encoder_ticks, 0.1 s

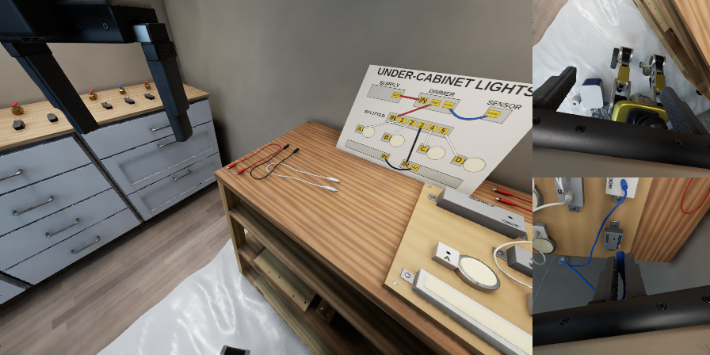R joints 130 82 -106 58 -117 107 -110, 317 -715 219, -7 -31 -95, 98 -22 0, 11. L joints -13 136 53 116 -36 94 -124, 285 188 314, 0 0 -100, 0 -100 0, 110. Torso joints 397. Base. Head 8 41. Camera 123 13 398, 75 11 -66, 15 -99 0
3533,2976,838,2706,713,3270,792,11,1899,3597,2657,3363,1640,3113,632,110,397,0,0,2048,2145,2515

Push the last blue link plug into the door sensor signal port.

3503,3058,823,2754,638,3165,740,0,1899,3597,2657,3363,1640,3113,632,110,397,0,0,2048,2145,2515
